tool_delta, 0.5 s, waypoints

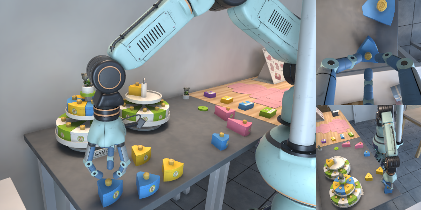R -107 371 515, 1 100 1, 4 0 -100, 29, tips 0 -22 146, 20 11 146, -20 11 147. Base. Camera 455, 2 34 94, 100 -5 0

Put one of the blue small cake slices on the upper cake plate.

R498499525500500500484t500507500i494496500m508496500 B500500500
